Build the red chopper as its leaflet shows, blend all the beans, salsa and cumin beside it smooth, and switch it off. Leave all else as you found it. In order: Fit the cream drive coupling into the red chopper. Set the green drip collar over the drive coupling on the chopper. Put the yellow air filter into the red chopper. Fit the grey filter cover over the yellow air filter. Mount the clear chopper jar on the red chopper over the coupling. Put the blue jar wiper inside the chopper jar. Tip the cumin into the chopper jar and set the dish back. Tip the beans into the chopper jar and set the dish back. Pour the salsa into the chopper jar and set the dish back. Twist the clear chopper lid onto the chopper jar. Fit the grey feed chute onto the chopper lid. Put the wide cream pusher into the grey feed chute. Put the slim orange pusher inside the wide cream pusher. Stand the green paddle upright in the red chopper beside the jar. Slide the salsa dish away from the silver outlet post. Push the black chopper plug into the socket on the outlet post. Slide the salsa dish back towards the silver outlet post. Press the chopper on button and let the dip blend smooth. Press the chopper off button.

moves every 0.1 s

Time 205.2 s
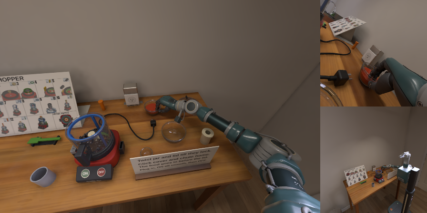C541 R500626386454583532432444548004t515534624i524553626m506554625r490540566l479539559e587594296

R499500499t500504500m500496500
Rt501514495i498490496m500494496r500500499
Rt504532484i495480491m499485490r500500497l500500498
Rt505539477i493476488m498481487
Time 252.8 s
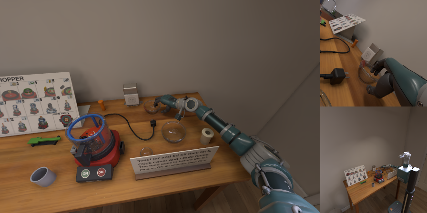C541 R501627388456585530431447549036t515521624i524573625m506572625r490540566l479539560e583601295

Re505488506
R499498499e508482507
Re508480507
Re507480508
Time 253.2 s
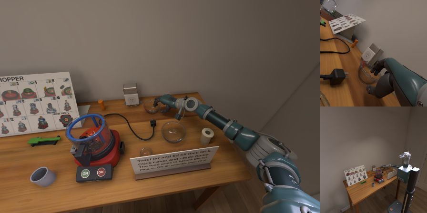C541 R500626388456585530431447549036t515521624i524573625m506572625r490540566l479539560e586594297

Re506481507
Re504482507
R499499499500500499500
hold
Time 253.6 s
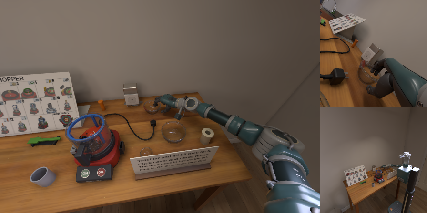C541 R501626388457585530431447549036t515521624i524573625m506572625r490540566l479539560e588587300

hold
hold
hold
hold
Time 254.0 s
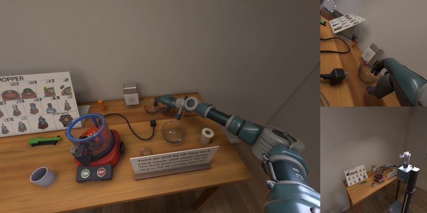C541 R501626388457585530431447549036t515521624i524573625m506572625r490540566l479539560e588587300

hold
hold
hold
hold
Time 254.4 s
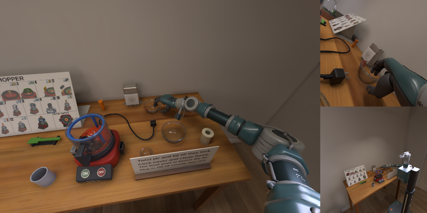C541 R500626388457585530431447549036t515521624i524573625m506572625r490540566l479539560e588587300

hold
hold
hold
hold
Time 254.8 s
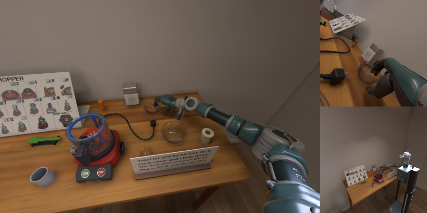C541 R500626388457585530431447549036t515521624i524573625m506572625r490540566l479539560e588587300

hold
hold
hold
hold
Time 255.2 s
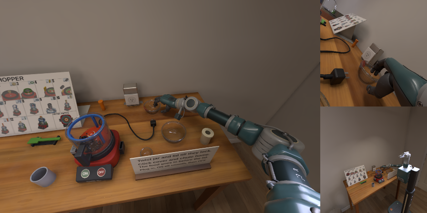C541 R500626388457585530431447549036t515521624i524573625m506572625r490540566l479539560e588587300

hold
hold
hold
hold
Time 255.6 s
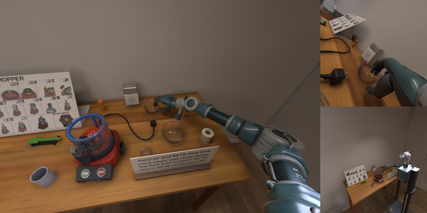C541 R500626388457585530431447549036t515521624i524573625m506572625r490540566l479539560e588587300

hold
hold
hold
hold
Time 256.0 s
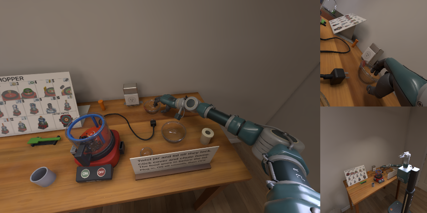C541 R500626388457585530431447549036t515521624i524573625m506572625r490540566l479539560e588587300

hold
hold
hold
hold
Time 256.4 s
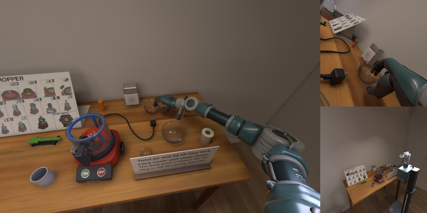C541 R500626388457585530431447549036t515521624i524573625m506572625r490540566l479539560e588587300

hold
hold
hold
hold
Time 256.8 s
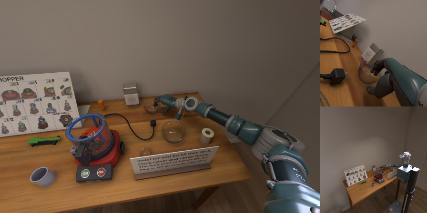C541 R500626388457585530431447549036t515521624i524573625m506572625r490540566l479539560e588587300

hold
hold
hold
hold
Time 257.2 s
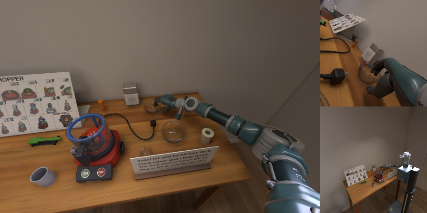C541 R500626388457585530431447549036t515521624i524573625m506572625r490540566l479539560e588587300

R499498498t500498500i500501500m500502500
R499494498499500499500t500493500i500507500m500507500
R500488498498500497500t500487500i500512500m500513500
R500478498497500494500t500484500i500516500m500516500e503470510
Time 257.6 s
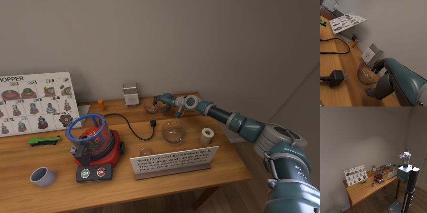C541 R501624388459587529429450550054t515512624i524582625m506582625r490540566l479539560e588584301

R501470498495500492500t500484500i500515500m500515500e503461512
R503467500493501490500m500510500e501459511
R507470501492503489500e498463510
R511475504490509488500
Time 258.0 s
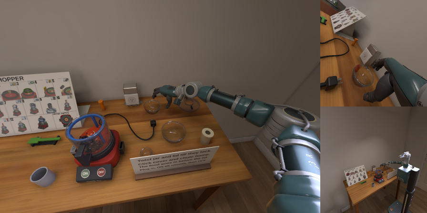C541 R503613388470593522425463555079t515499624i524594625m506594625r490540566l479539560e589568305

R513480506488514488500
R516485509487518488500
R518488511488519488500
R521491512488519488500
